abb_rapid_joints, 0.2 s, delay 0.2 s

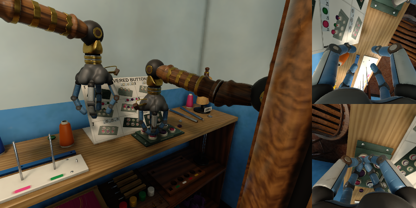R joints -52 3 29 98 -1 -100 45, 516 -38 51, 0 0 -100, 93 -36 0, 8, tips 0 -12 178, 15 -1 179, 0 15 179, -15 0 179. L joints 55 65 -112 112 -122 81 -44, 552 198 171, 0 0 -100, -32 -95 0, 70, tips 0 45 179, 45 0 179, 0 -45 179, -45 0 179. Torso joints 616. Base. Camera -100 281 392, 84 -45 -29, -46 -89 4
T_ROB_R: MoveAbsJ [-52.4,3.1,28.7,97.9,-1.5,-100.2,44.7], vmax, fine, tool0;
T_ROB_R: g_MoveTo 7.9;
T_ROB_R: Set_thumb [0.0,-12.5,178.2];
T_ROB_R: Set_index [15.1,-0.9,178.6];
T_ROB_R: Set_middle [-0.3,15.1,179.0];
T_ROB_R: Set_ring [-15.4,-0.1,178.9];
T_ROB_L: MoveAbsJ [54.9,65.2,-111.9,111.7,-121.5,80.7,-44.4], vmax, fine, tool0;
T_ROB_L: g_MoveTo 69.9;
T_ROB_L: Set_thumb [0.0,44.6,179.0];
T_ROB_L: Set_index [45.0,-0.3,179.3];
T_ROB_L: Set_middle [-0.3,-45.0,179.0];
T_ROB_L: Set_ring [-44.8,-0.2,179.2];
Set_torso [616.5];
Set_base [0.0,0.0,0.0];

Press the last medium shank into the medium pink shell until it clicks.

T_ROB_R: MoveAbsJ [-52.3,3.1,28.7,98.3,-1.5,-100.7,44.7], vmax, fine, tool0;
T_ROB_R: g_MoveTo 10.6;
T_ROB_R: Set_thumb [0.0,-16.5,179.3];
T_ROB_R: Set_index [17.0,0.1,178.5];
T_ROB_R: Set_middle [-0.3,17.0,178.9];
T_ROB_R: Set_ring [-16.5,-0.1,178.9];
T_ROB_L: g_MoveTo 69.8;
T_ROB_L: Set_thumb [0.0,43.8,179.3];
T_ROB_L: Set_index [44.6,0.0,179.2];
T_ROB_L: Set_middle [-0.5,-44.9,179.2];
T_ROB_L: Set_ring [-44.7,0.1,179.2];
Set_base [0.1,0.0,0.0];
